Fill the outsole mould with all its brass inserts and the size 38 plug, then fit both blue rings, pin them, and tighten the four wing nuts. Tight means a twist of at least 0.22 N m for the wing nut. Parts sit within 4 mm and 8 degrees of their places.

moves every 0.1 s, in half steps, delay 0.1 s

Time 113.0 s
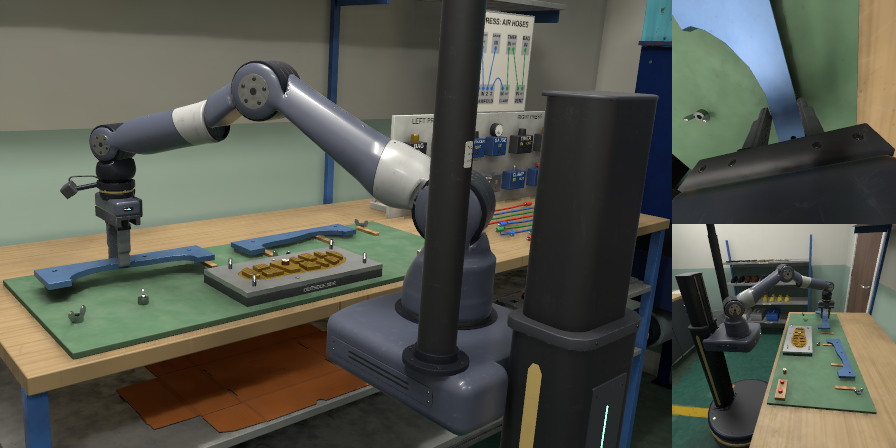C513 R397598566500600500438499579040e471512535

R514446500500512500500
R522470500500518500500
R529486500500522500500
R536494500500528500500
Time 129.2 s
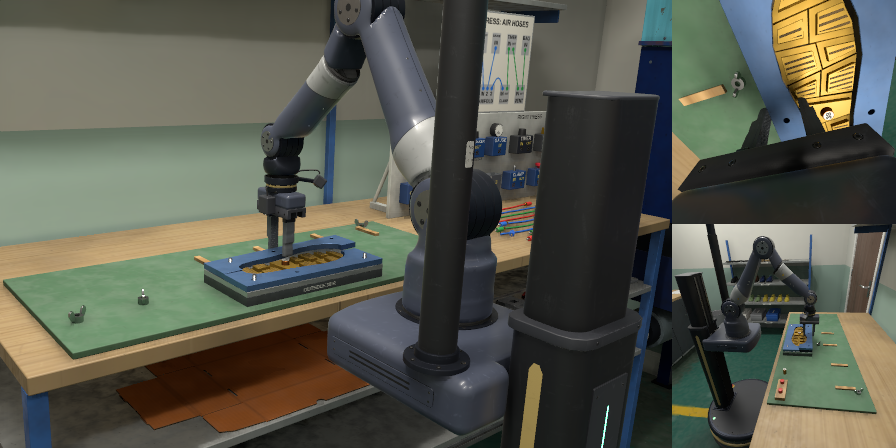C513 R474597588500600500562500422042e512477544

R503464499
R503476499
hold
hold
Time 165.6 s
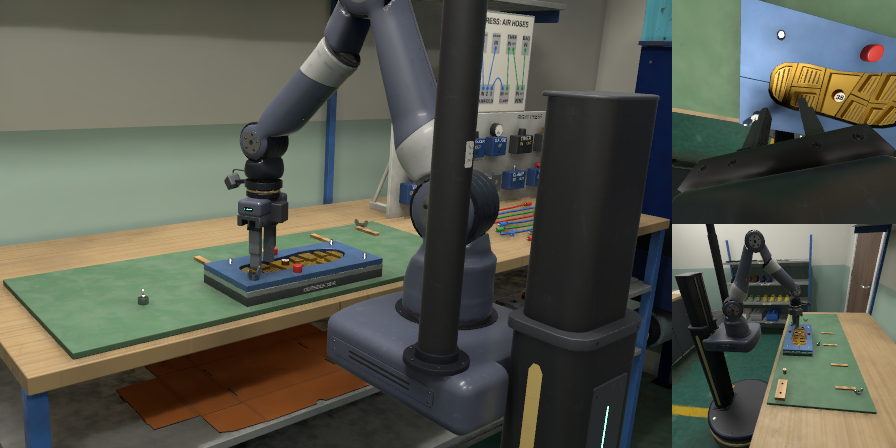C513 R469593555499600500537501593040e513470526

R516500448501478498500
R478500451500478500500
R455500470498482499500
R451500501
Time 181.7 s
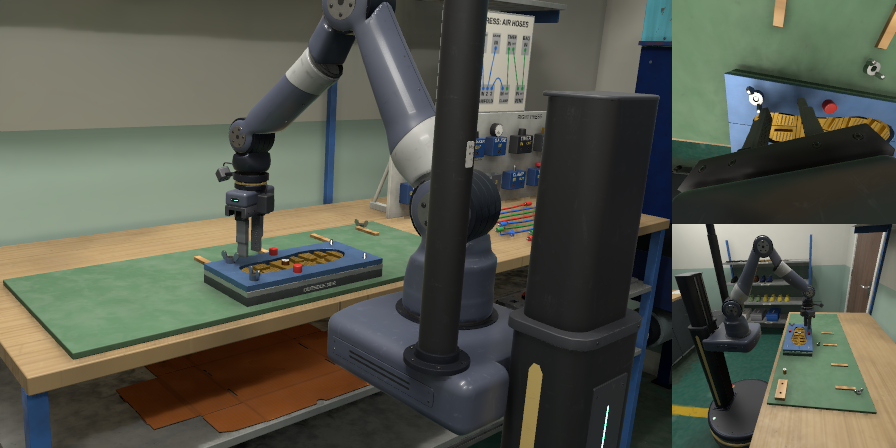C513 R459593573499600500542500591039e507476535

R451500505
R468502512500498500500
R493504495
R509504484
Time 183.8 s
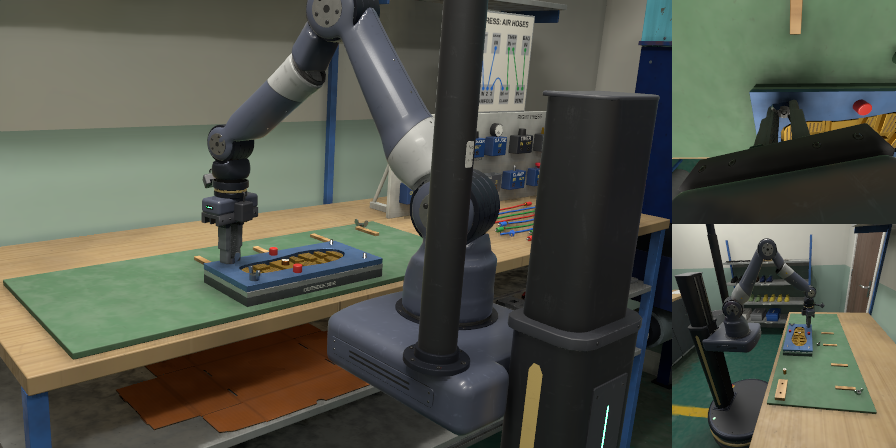C513 R450596568499600500564500577018e501479535

R503500499500582500500
R503500499500580500500
R503500499500564500500
R503500499500548500500
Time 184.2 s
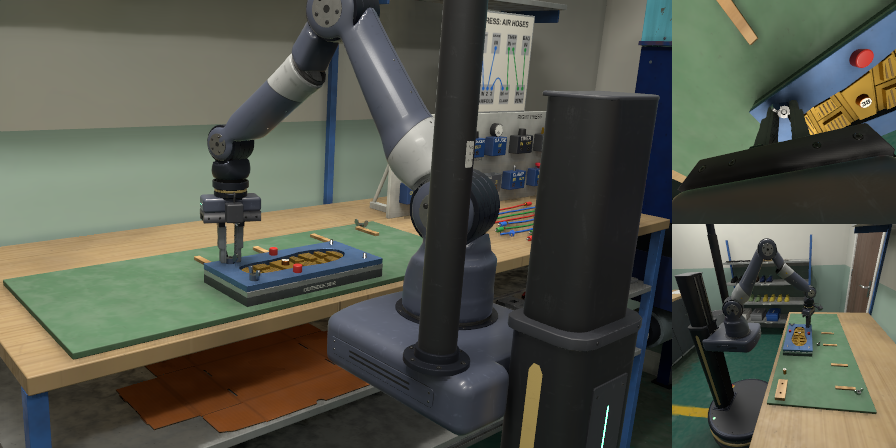C513 R450596568499600500596501528018e501479535

R503500499500542500500
R503500499500540500500
R503500499500540500500
R503500499500538500500
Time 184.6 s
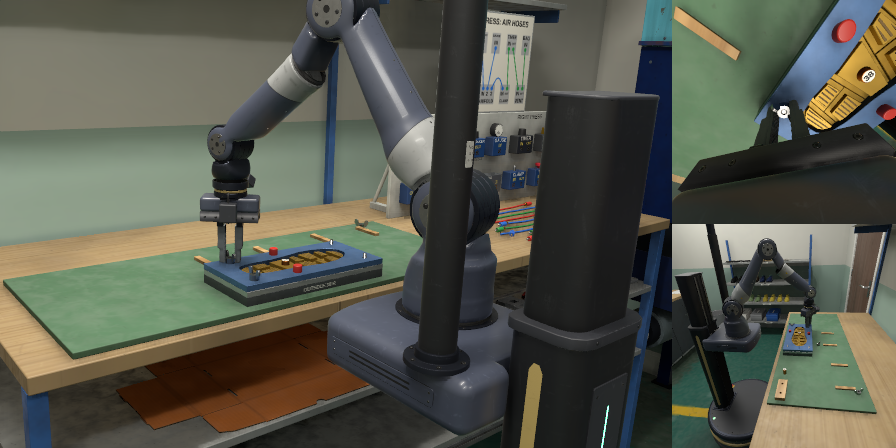C513 R450596568499600500600501498018e501479535

R503500499500530500500
R503500499500522500500
R503498499500492500500
hold
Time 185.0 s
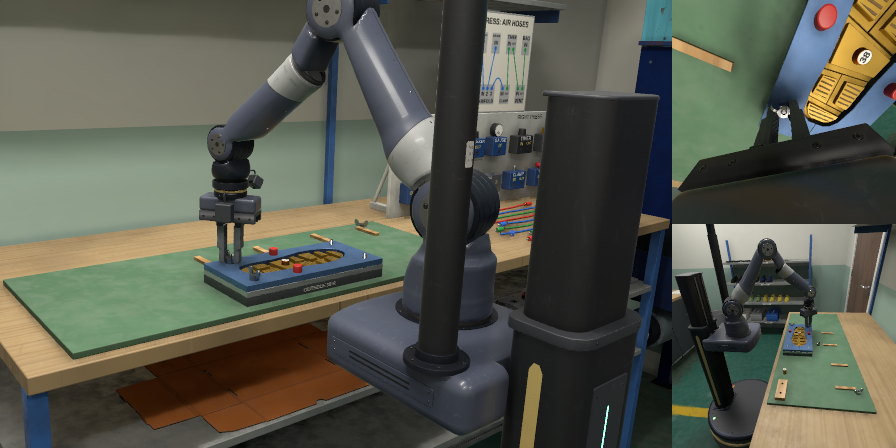C513 R450596568499600501598501481018e501479535

hold
hold
hold
R503498499500498500510
hold
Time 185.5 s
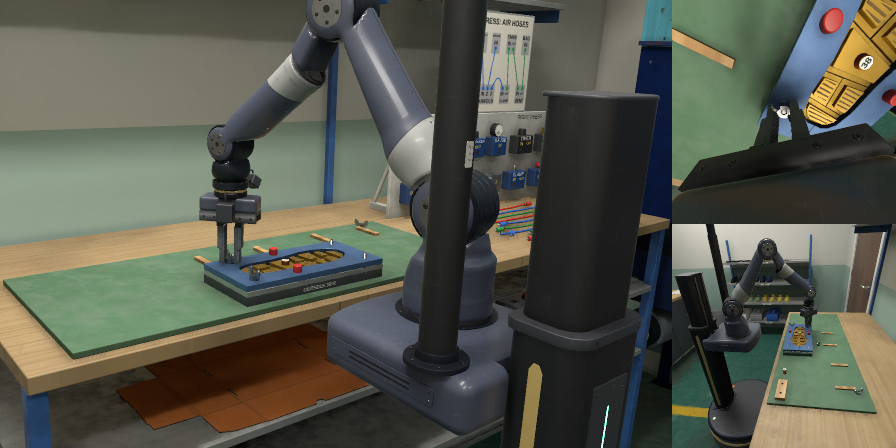C513 R450596568499600501599501487018e501479535

hold
hold
R500490500
R500476500
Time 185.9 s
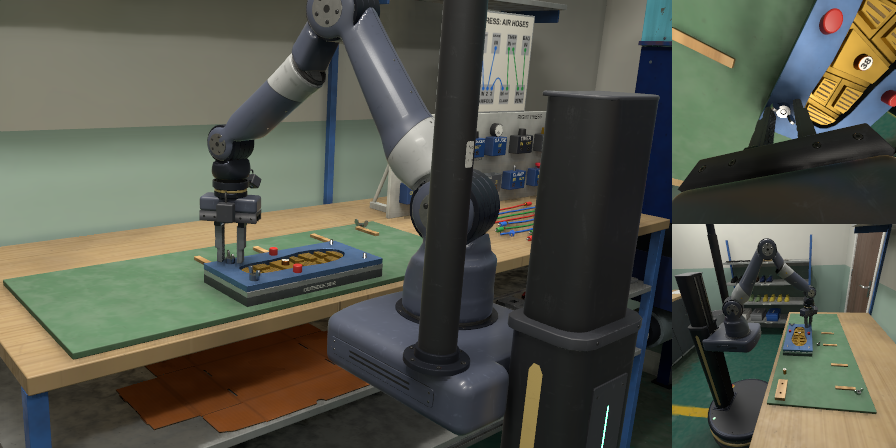C513 R450596568500600501599500487028e501479535

R502466501499498502500
R505462503499496502500
R511470515500482500500
R520484531500462500500
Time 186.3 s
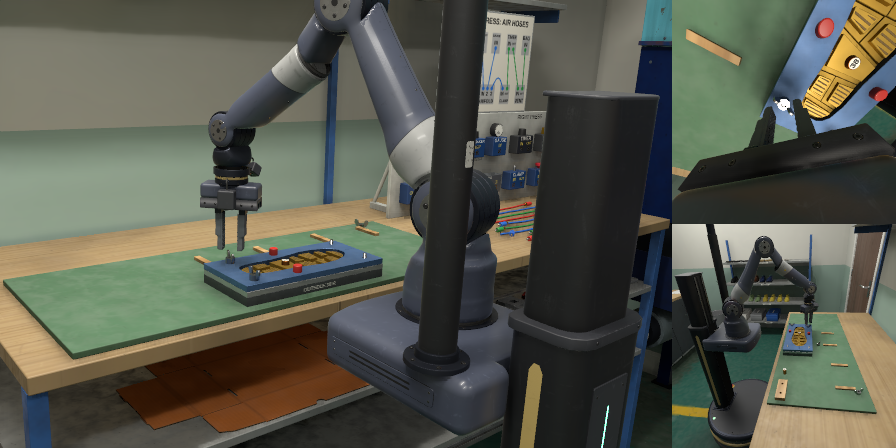C513 R451589569499600500600501490028e504477533

R532496549500440500500
R542500563500422500500
R545500572500412500500
R545500572500410500500
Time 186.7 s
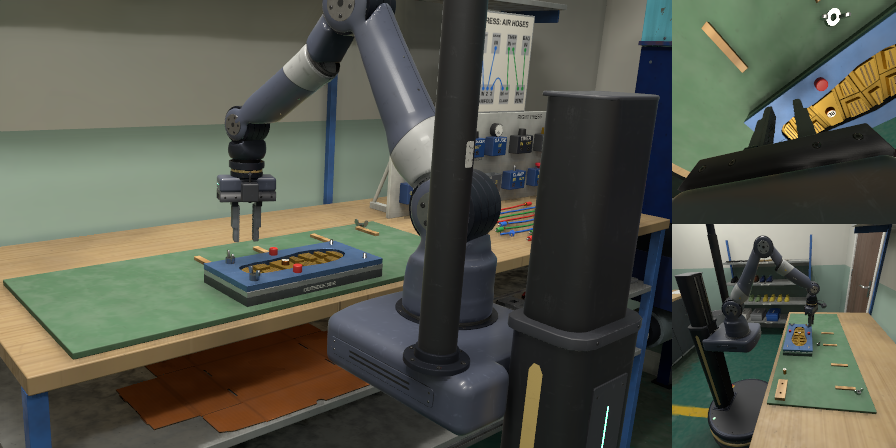C513 R457588578499600500595501530028e508476537

R547502573501408498500
R547508573501406498500
R545516572500410500500
R542524565502418501500
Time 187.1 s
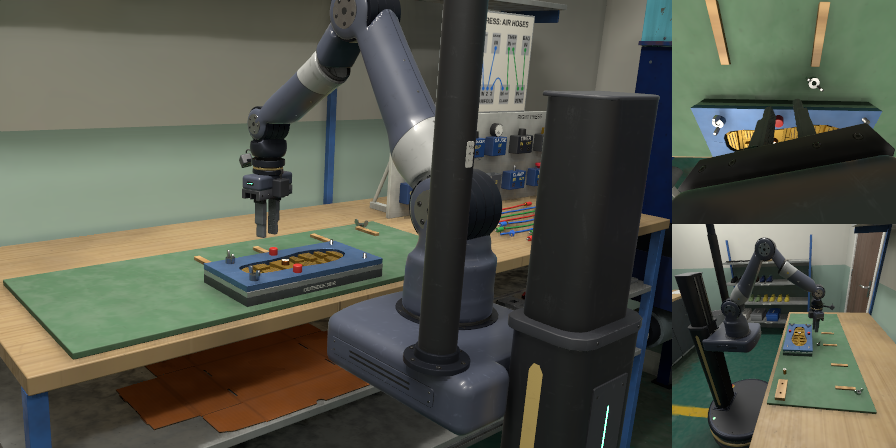C513 R466589594500600500555500583028e511479545

R534526550502434501500
R522520532500458500500
R511514515501478498500
R504506505
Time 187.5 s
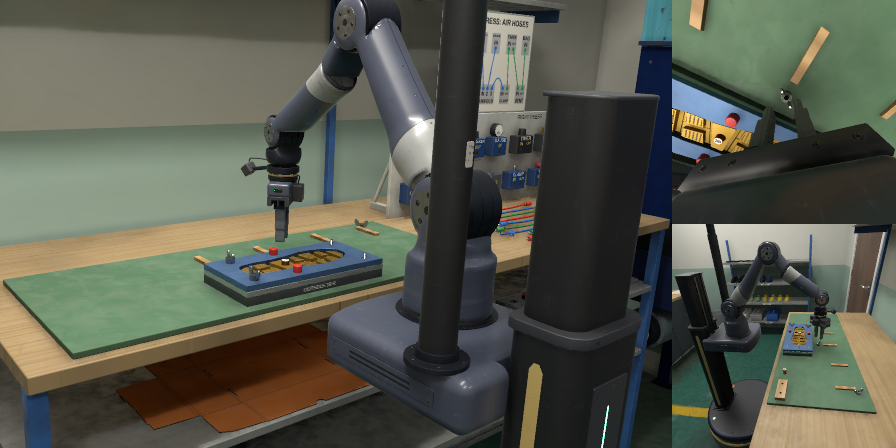C513 R473595606500600499508501600028e512483553

hold
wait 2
R503498499
R503510499
R503530499499500502500
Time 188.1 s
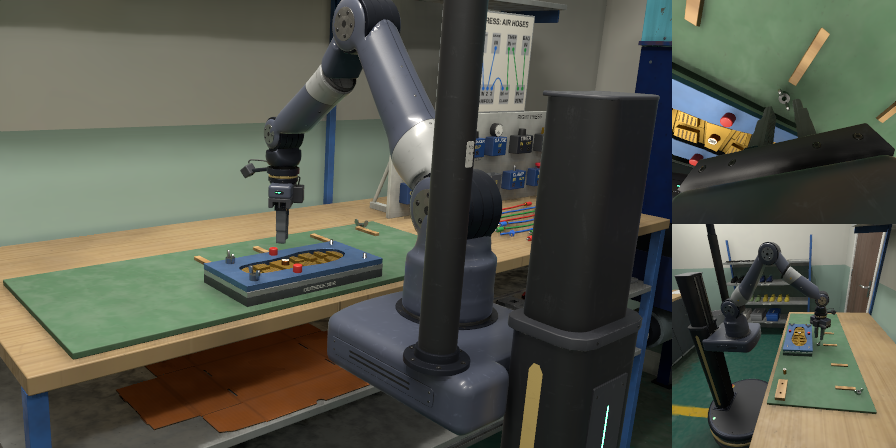C513 R473595606500600500507500600028e512484553

R500544500
R500548500502502501500
R501536498502502501500
R504520498
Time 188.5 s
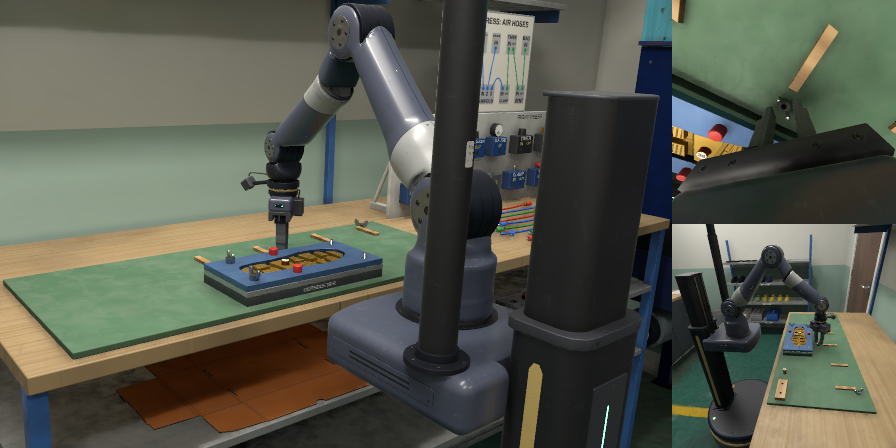C513 R473604607500600500507500600028e509487557

R503506499
hold
R501498498500500500481
hold
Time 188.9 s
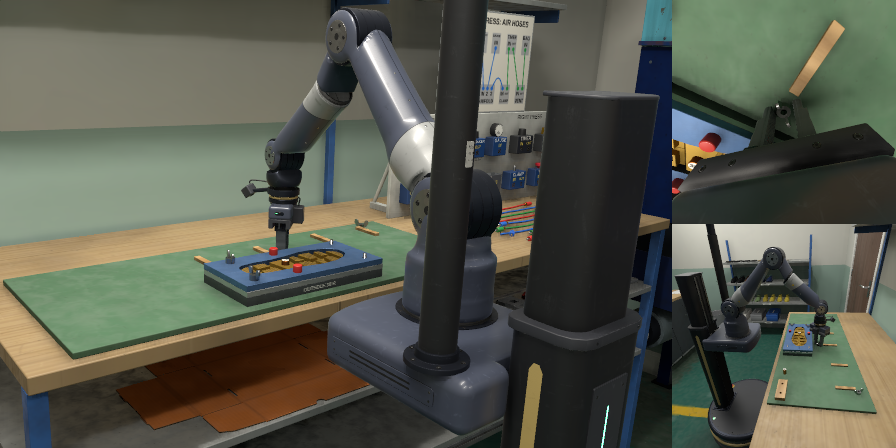C513 R473607607499600500508500600028e509489558

hold
hold
hold
hold
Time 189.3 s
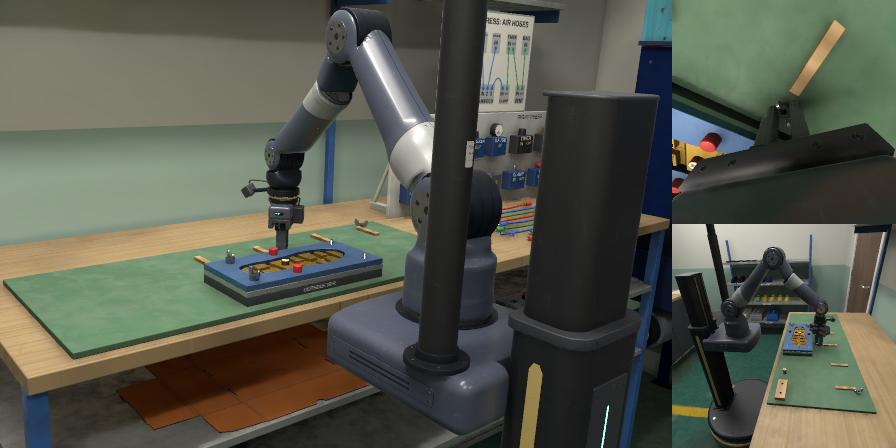C513 R473606606499600500508500600018e509489558

R503480499
R503460499
R512440501
R527430504
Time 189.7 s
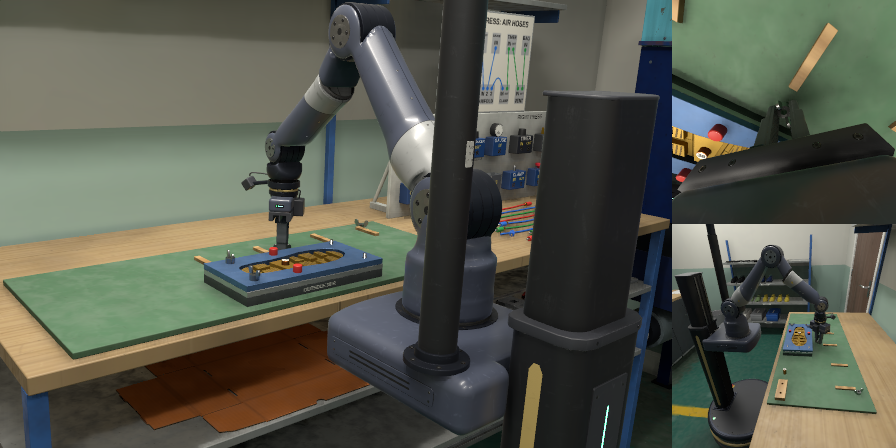C513 R474601606499600500508500600018e510487556

R556432507
R584446509
R599478512
R599504512
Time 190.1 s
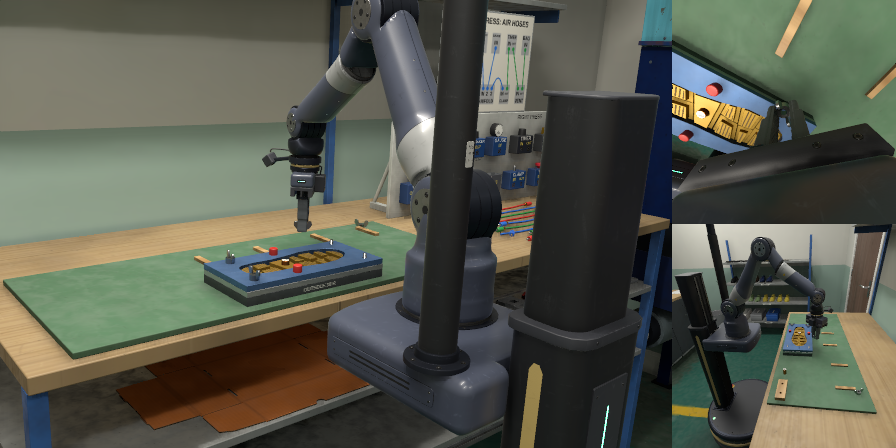C513 R487588608499600500508500600018e519479551

R572520508
R543522505
R519514501
hold
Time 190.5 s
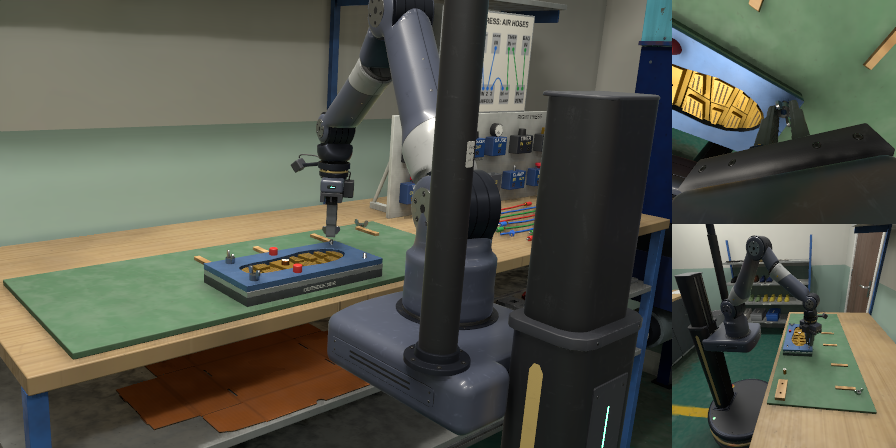C513 R501593610499600500508500600018e526477553

hold
hold
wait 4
R500502500
R500504500
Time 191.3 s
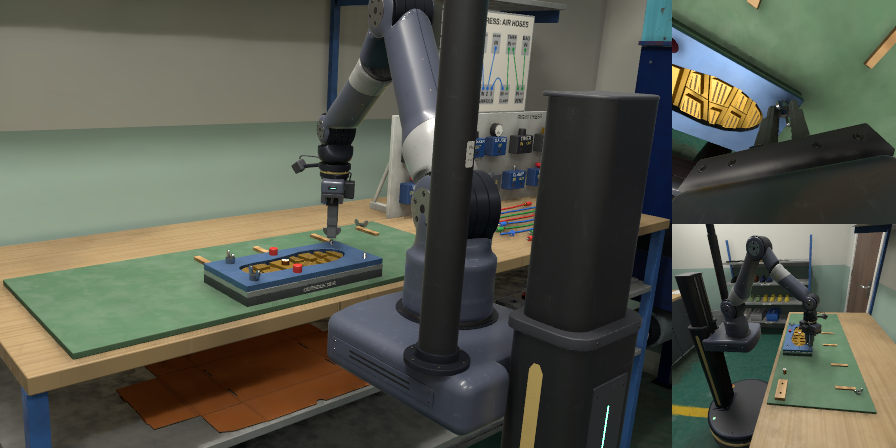C513 R501593610500600500508500600018e526477553

R501506498
R501508498
R501508498
R501508498
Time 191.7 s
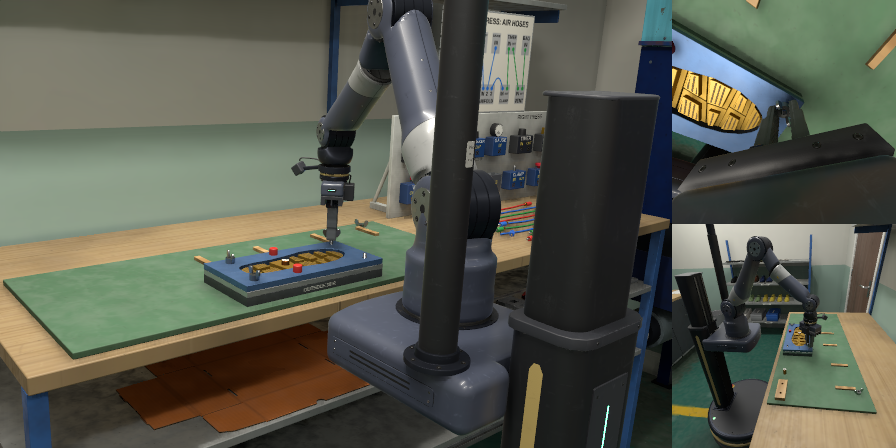C513 R501594610500600500508500600018e526478554

R501506498500518500500
R500502500500552500500
R501500498500576500500
R501500498500584500500
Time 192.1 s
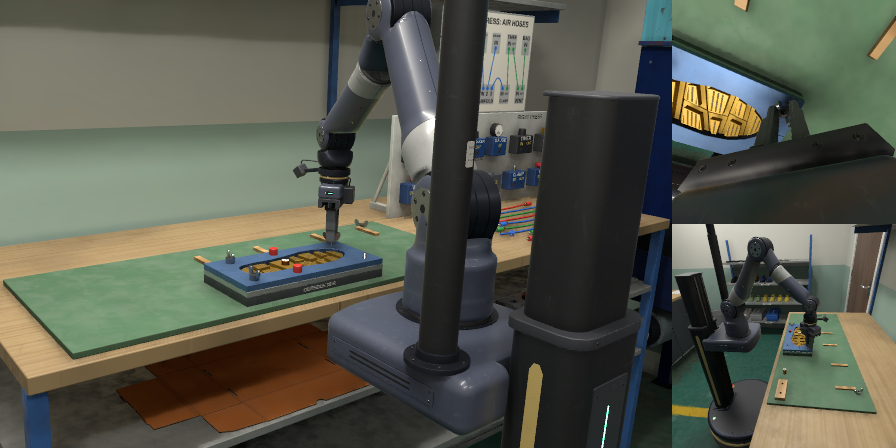C513 R501595610500600500525500597018e525479554

R501500498500584500500
R500500500500584500500
R500500500500584500500
R500500500500584500500
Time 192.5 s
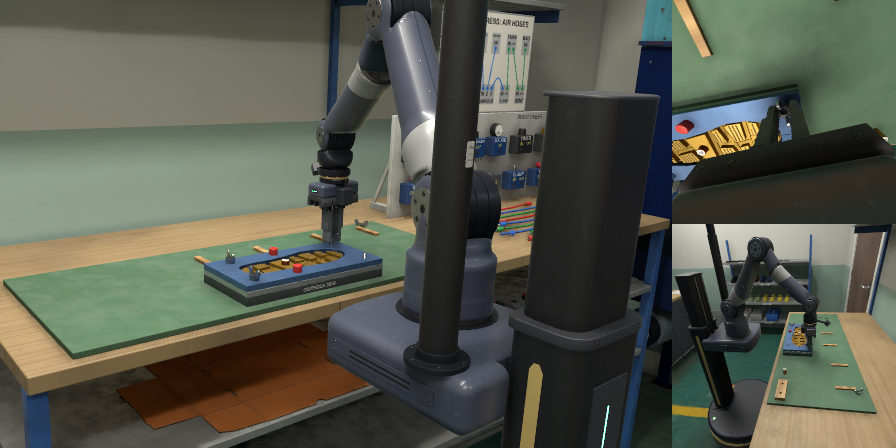C513 R501595610500600500572500570018e525479554

R500500500502564501500
R501500498502532501500
hold
hold
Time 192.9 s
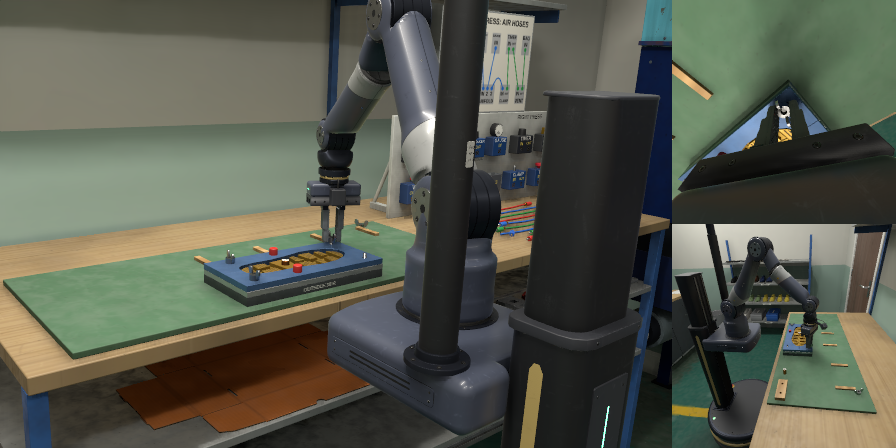C513 R501595610499600501597500524018e525479554

R501500498500500500522
hold
hold
hold
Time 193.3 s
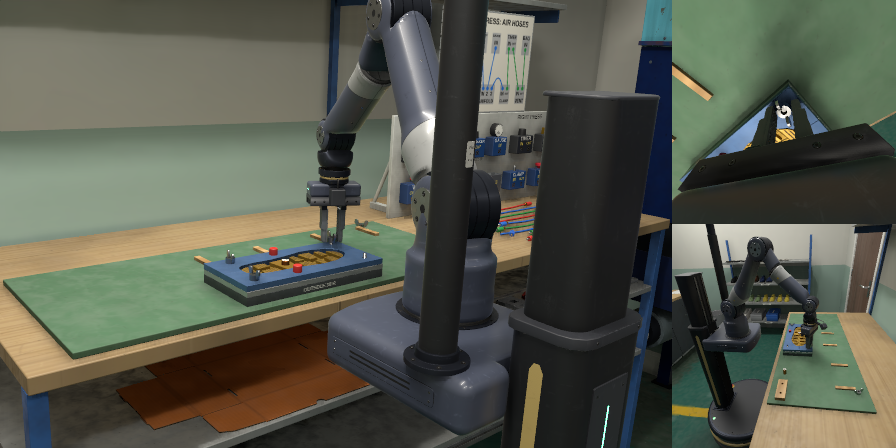C513 R500595610499600501597500524028e525479554

hold
hold
R500496500
R504488501
R507480505500498500500
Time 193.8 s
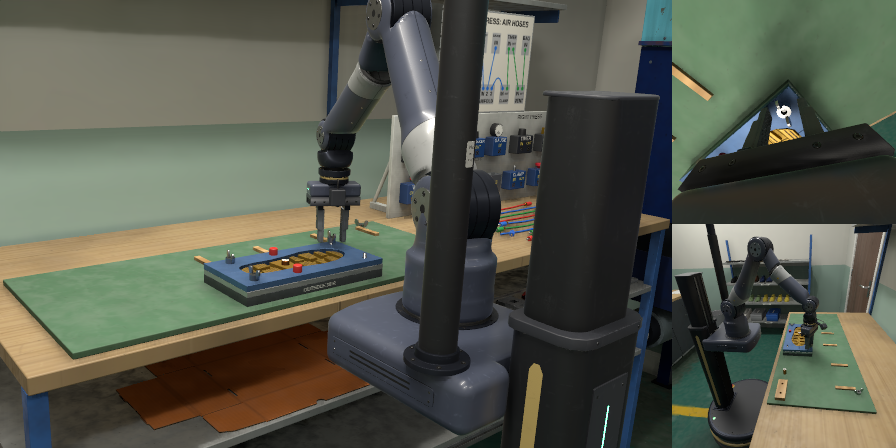C513 R500595610499600501597500524040e525478554

R507484522500490500500
R506494541500480500500
R521500544500476500500
R541500533500476500500
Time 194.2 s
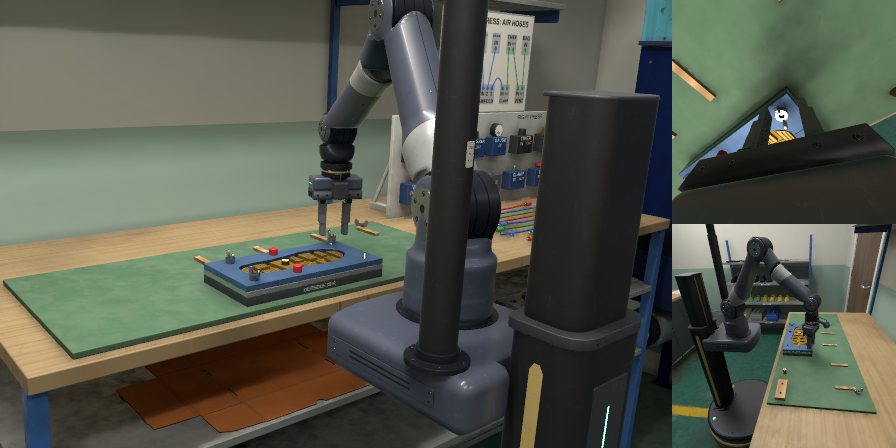C513 R502593615499600501595500531040e526479555

R550498501500476500500
R549498468501476498500
R526498445501474498500
R497500440500474500500
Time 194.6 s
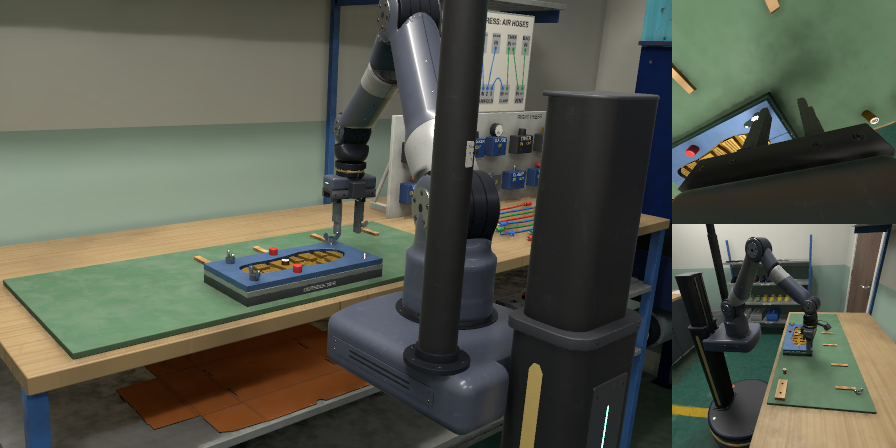C513 R510593616500600501588500548040e530478556

R463500462500476500500
R442500492498476499500
R442500528498474499500
R456500554499474502500
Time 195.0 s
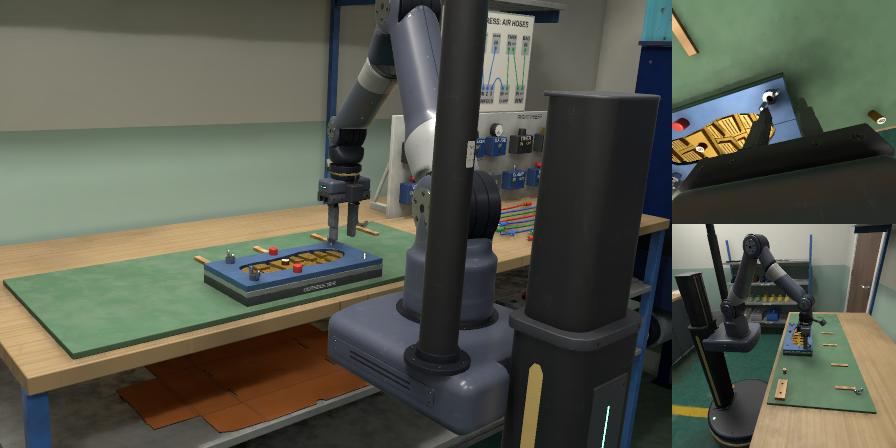C513 R505593609500600501578499563039e528476552

R486498563499476502500
R520500552500476500500
R547500523502476501500
R559498492502476501500
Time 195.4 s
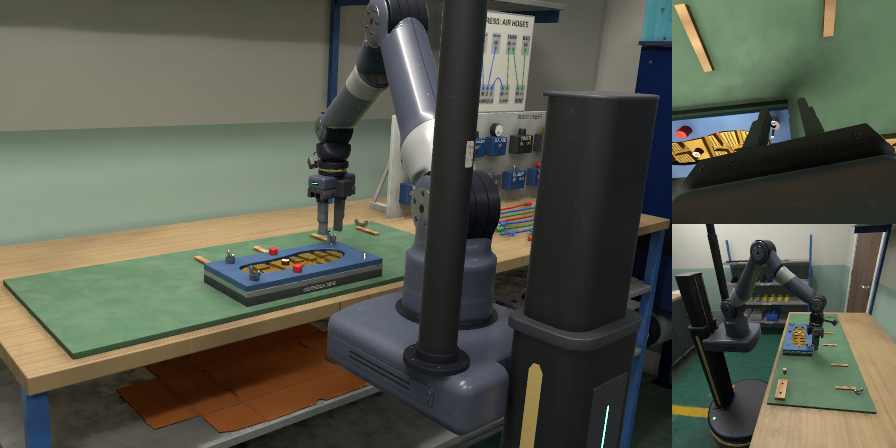C513 R501593620500600500564500577040e525482559

R549498461502476501500
R524498444501476498500
R483498450500476500500
R450500466498476499500
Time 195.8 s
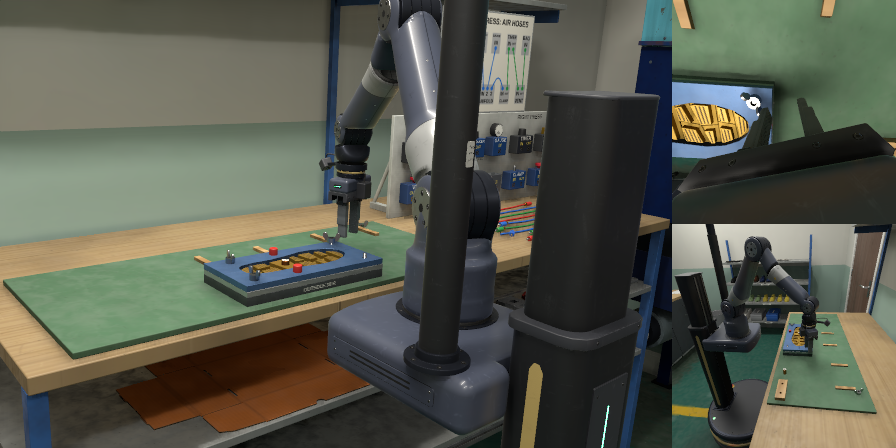C513 R510593614499600501549499587039e530478555

R435500499498476499500
R435500528500476500500
R459500549500476500500
R494500554499476502500
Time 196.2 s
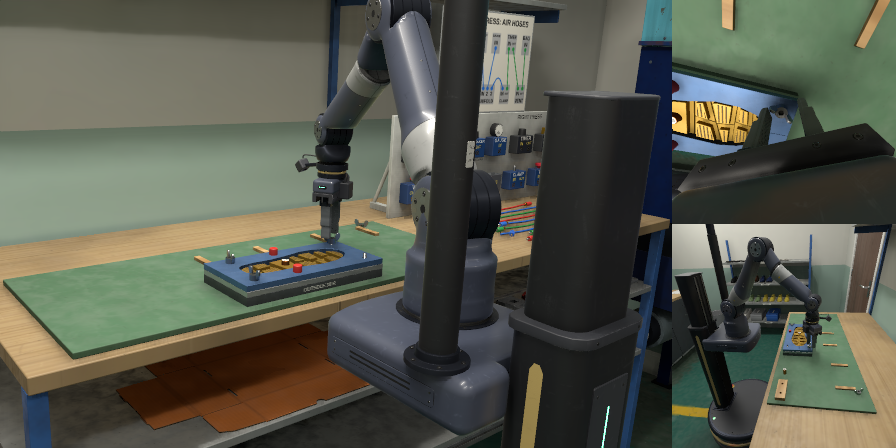C513 R498593613500600501533499595040e524479555

R534498543501474503500
R557498520502476501500
R561498486500476500500
R543498462500476500500
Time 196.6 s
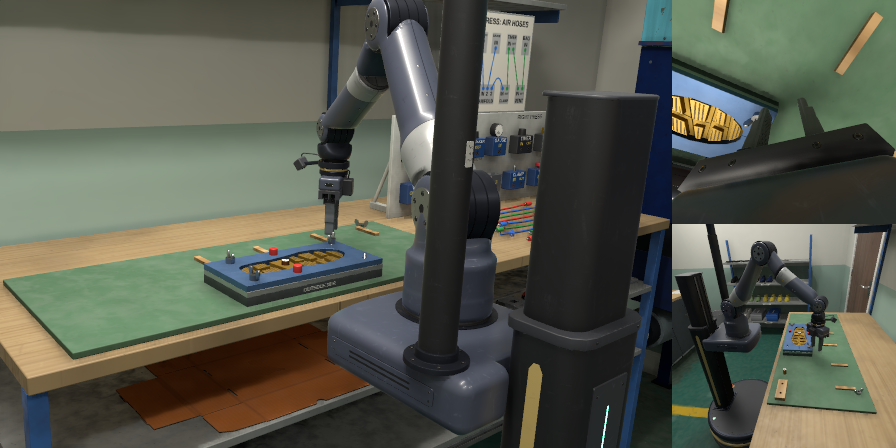C513 R500593621499600500517500599040e526482560

R507498447500474500500
R471500446501474498500
R442500468498476499500
R429500495498476499500
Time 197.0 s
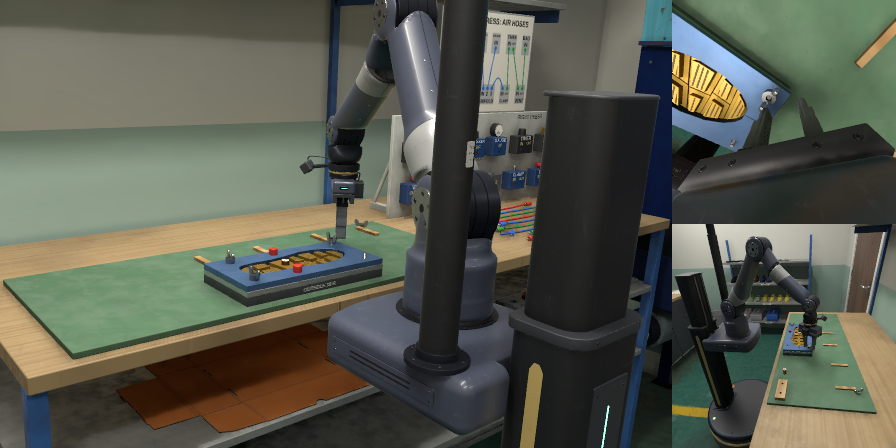C513 R504593613500600501496499600039e527478554

R441500525500476500500
R470500545500476500500
R509498550501476503500
R541498543502476501500
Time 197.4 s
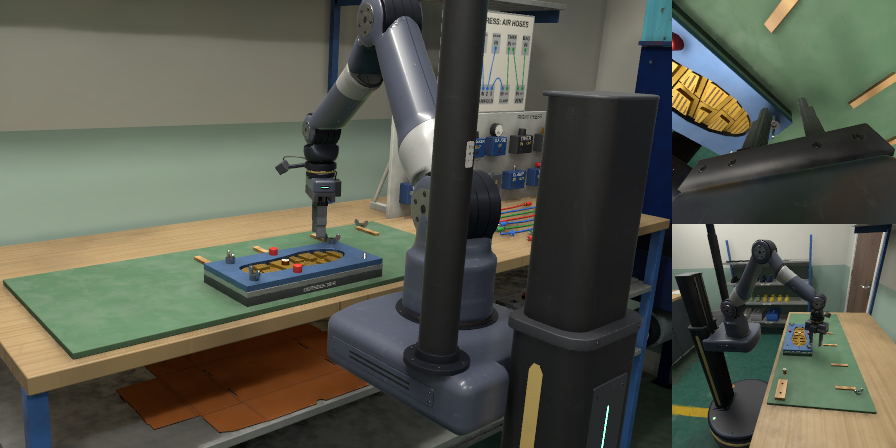C513 R493593616500600500478500598040e521482557

R560498515500476500500
R557500483500474500500
R530500455500474500500
R499498441500478500500
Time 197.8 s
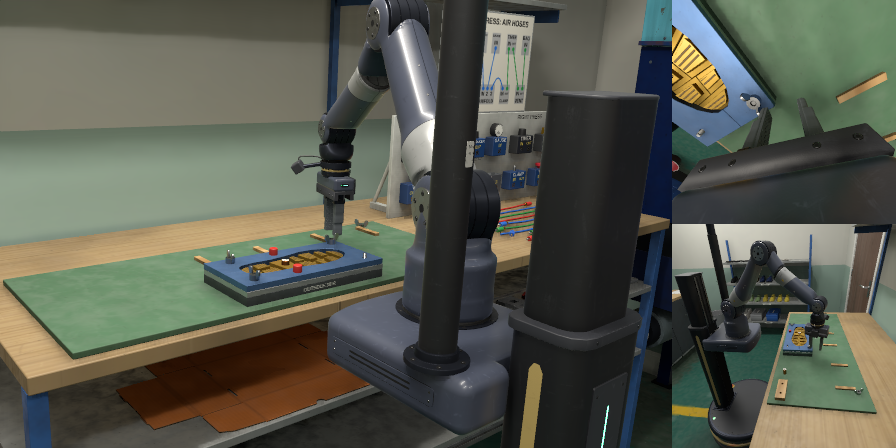C513 R502593620500600500460500592039e526482559

R472498452500486500500
R462500471
R481504485
R511506491
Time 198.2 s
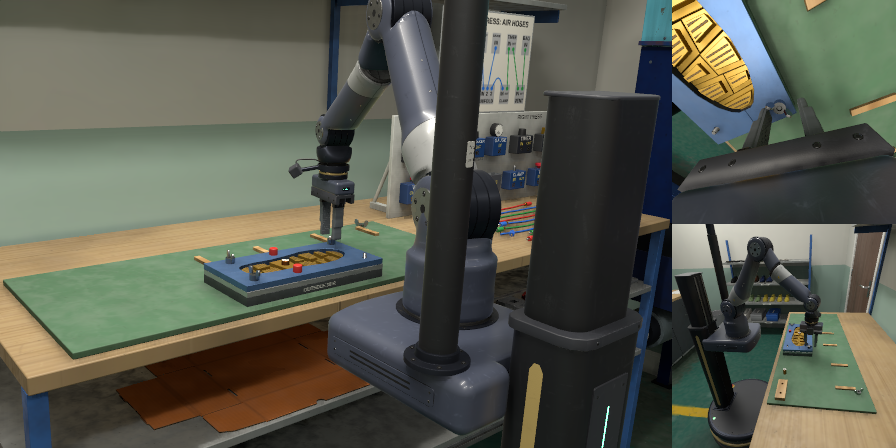C513 R500593612499600501450499587040e525478554

R519502496
R508500498500500500500
hold
hold
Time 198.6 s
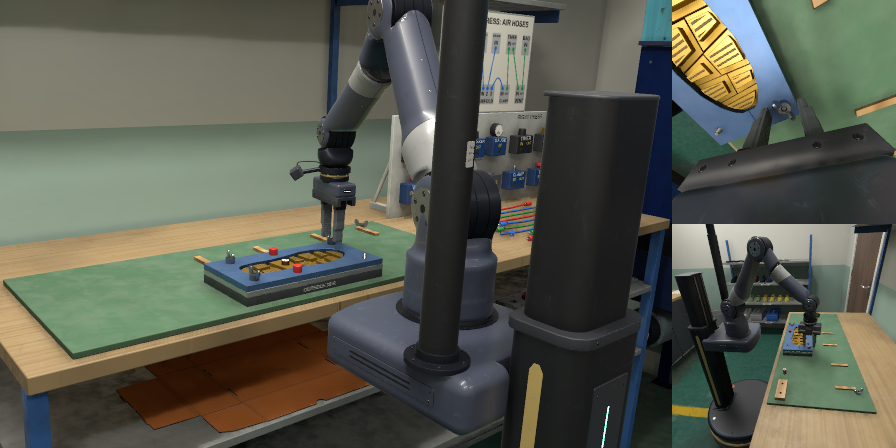C513 R501594610500600500450499587040e525478554

R500506500500504500486
R500514500500508500469
hold
hold
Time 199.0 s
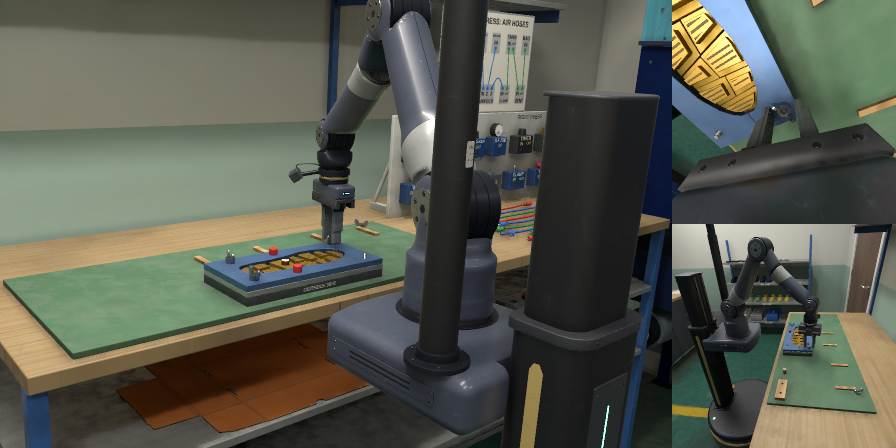C513 R500596610500600500453500588028e525479555

hold
R500498500500506500500
R500500500500534500500
R500500500500564500500
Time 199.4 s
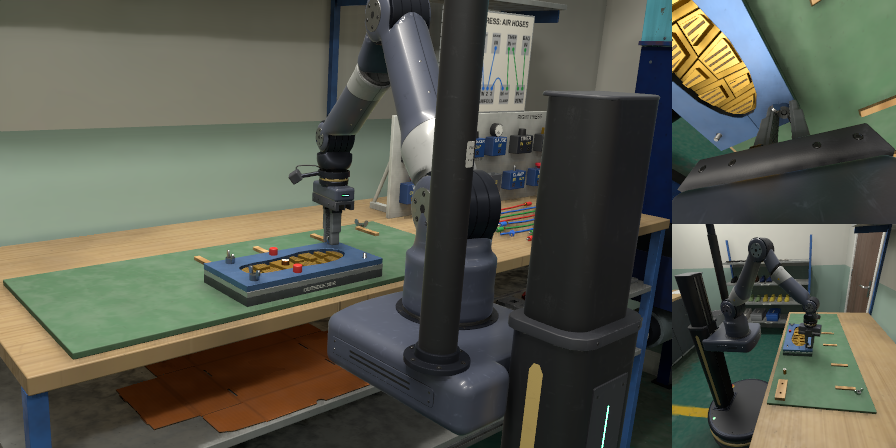C513 R500596610500600500455500589018e525479555

R500500500500580500500
R500500500500584500500
R501498498500584500500
R501498498500580500500
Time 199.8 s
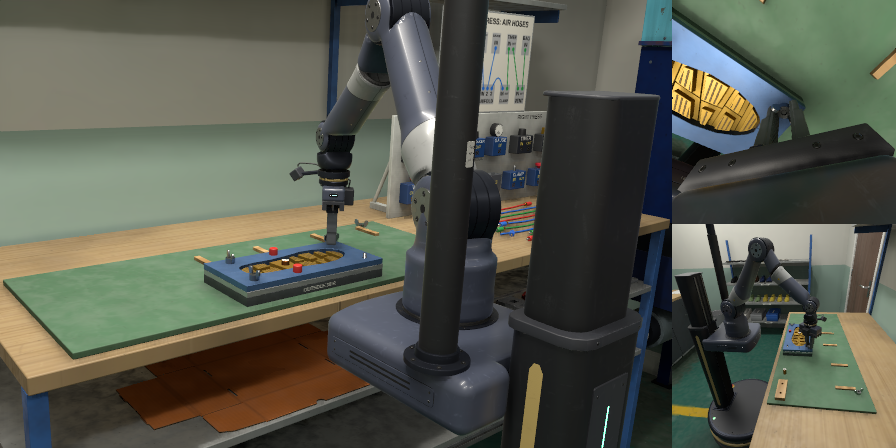C513 R500596610500600500507500600018e525479555

R501498498500564500500
R501498498500548500500
R501498498500540500500
R501498498500540500500
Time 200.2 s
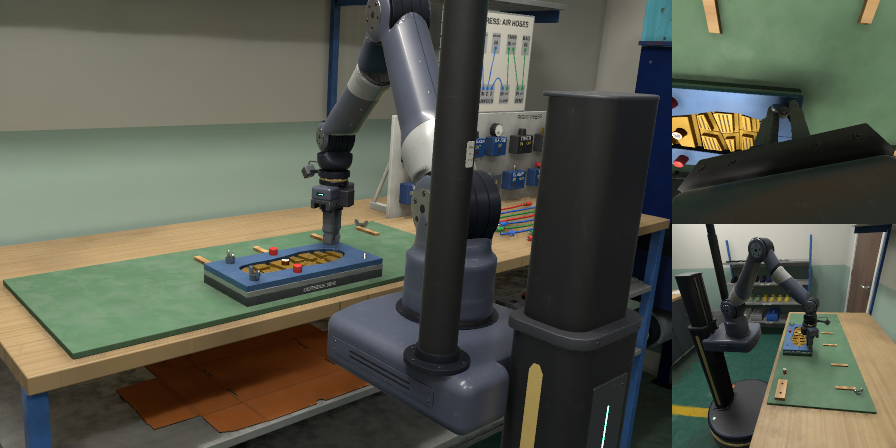C513 R500597610499600500553500585018e525479555

R501498498500540500500
R501498498500538500500
R501498498500530500500
R501498498500520500500
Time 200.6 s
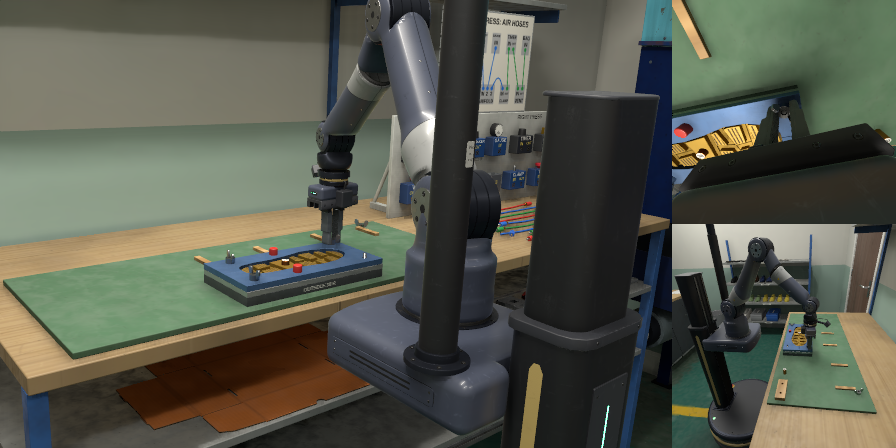C513 R500597610500600501575500566018e525479555

R501498498500494500500
hold
hold
hold
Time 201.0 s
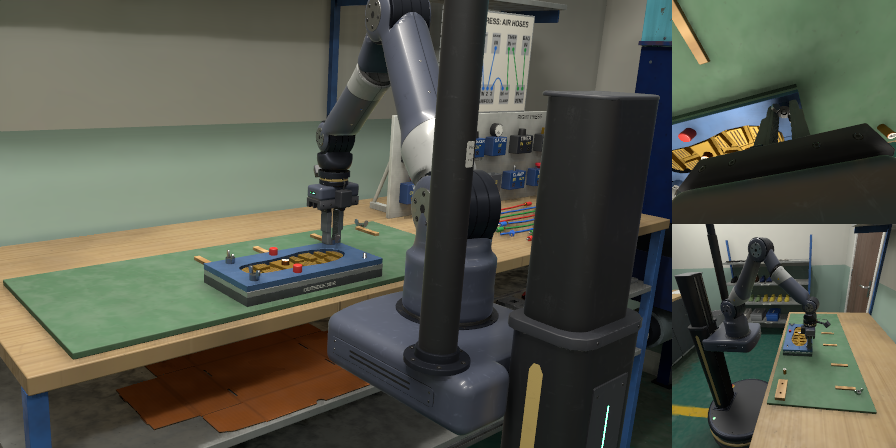C513 R500597610500600501576500564018e525479555

hold
R500498500500500500510
hold
hold
R501500498
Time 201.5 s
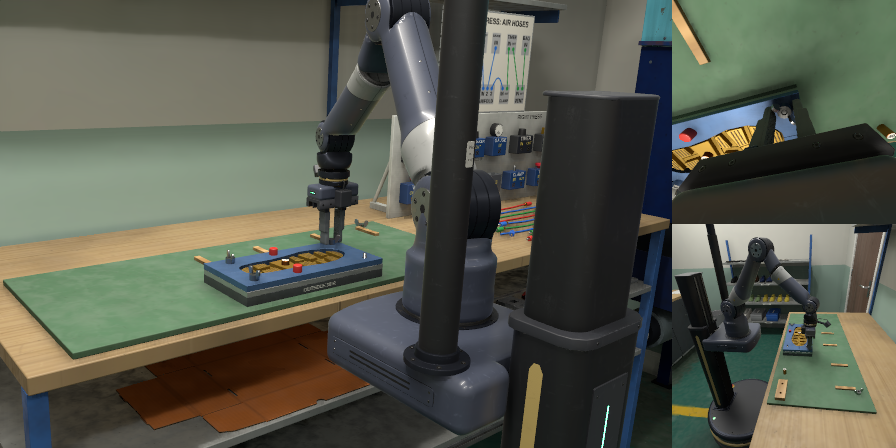C513 R500596610500600501577500564027e525479555

R501496498
R501482498
R502466501
R499460504500498500500
R497466515500496500500
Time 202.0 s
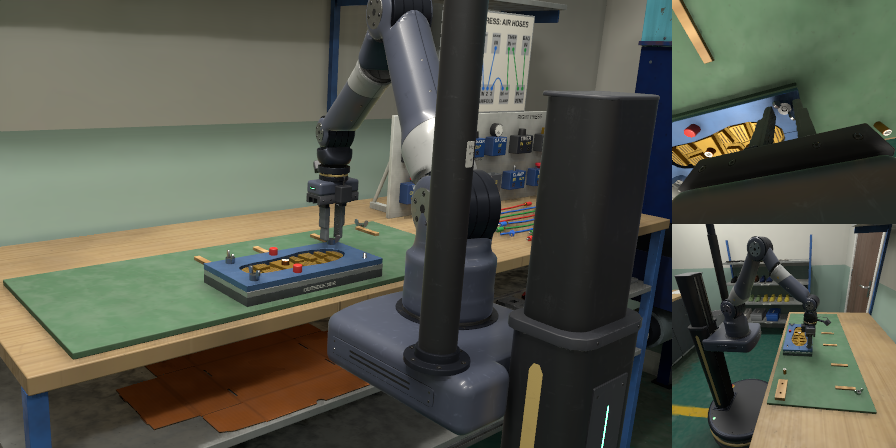C513 R500594610500600501576500565028e526478553

R487482540500492500500
R477494569500486500500
R469500595500480500500
R463500611500478500500
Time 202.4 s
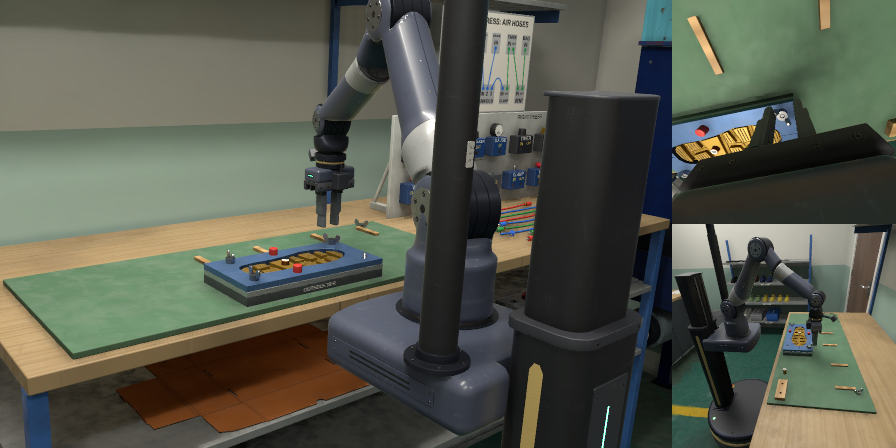C513 R497588619500600501572500569028e525480556

R460500618500476500500
R461500614502476501500
R464500609502478501500
R470498591502482501500
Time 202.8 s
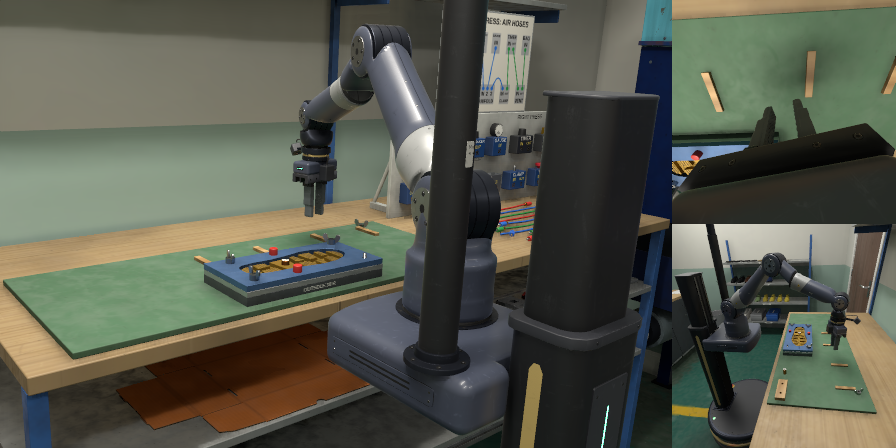C513 R489588643500600500559500581028e519497572

R480498561502488501500
R489498534502494501500
R497498512
hold
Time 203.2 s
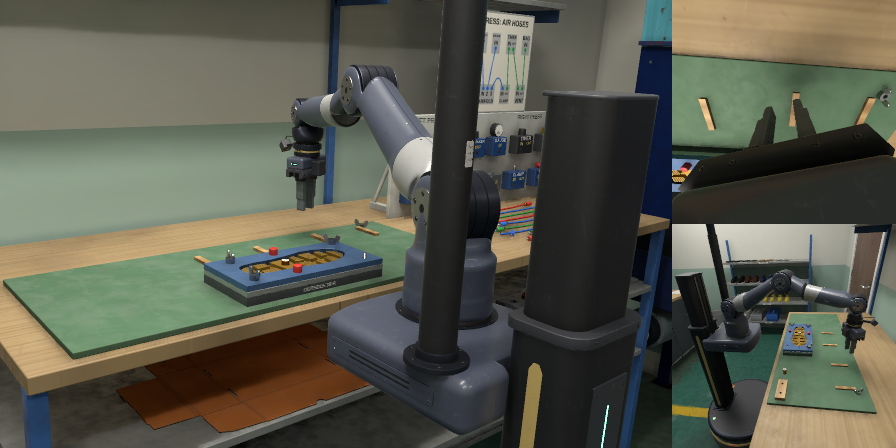C513 R484588657500600500551500586028e516513581

hold
hold
hold
B500495500
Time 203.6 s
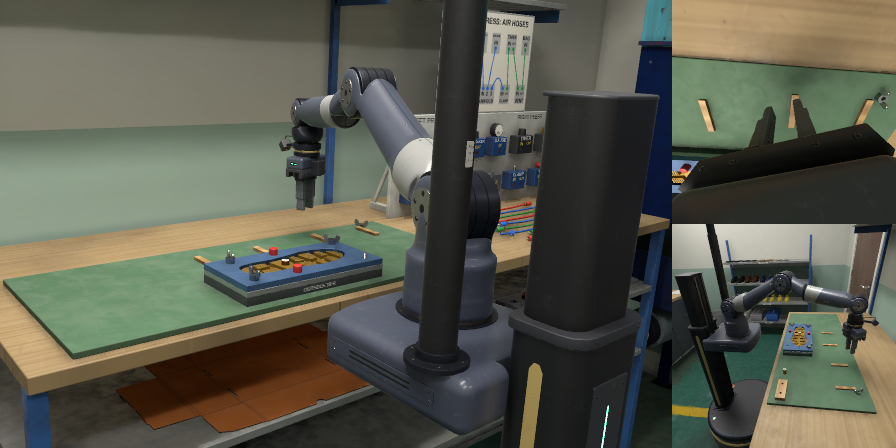C513 R484588658500600500551500586028e516514581

B500484500
B501469500
B501456500
B501448500
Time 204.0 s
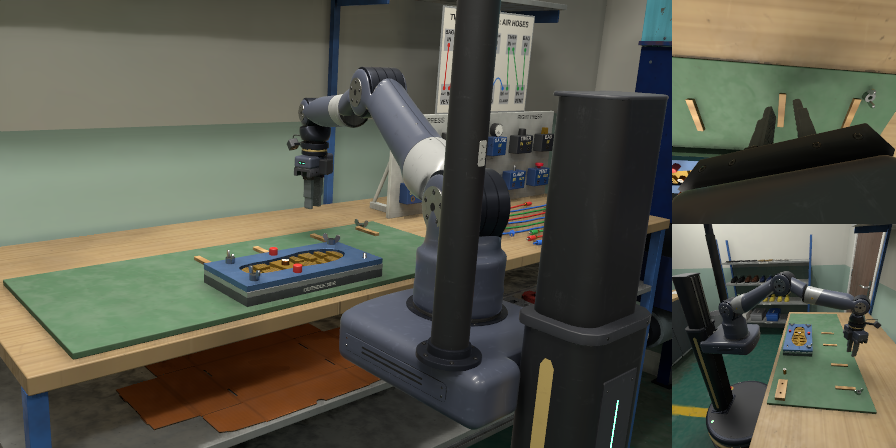C513 R489588662500600501551500586028e521513585

B501442500
B501441500
B500443501
B500450501
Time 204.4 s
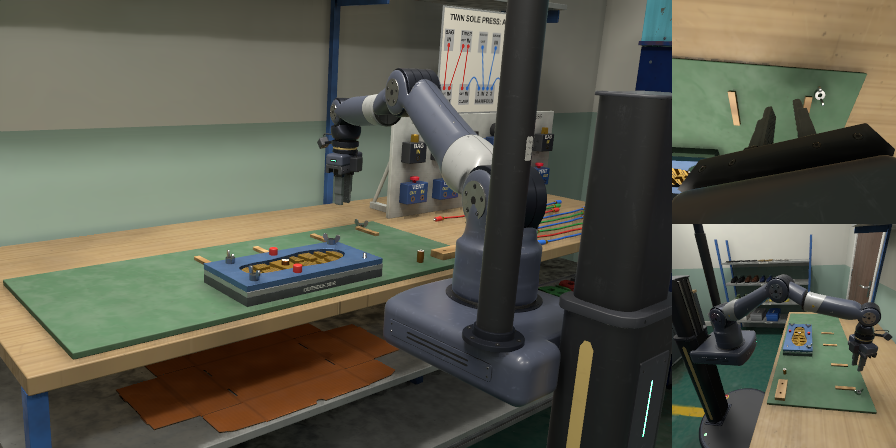C513 R510588679500600500551500586028e539513600

B501461500
B501474499
hold
hold
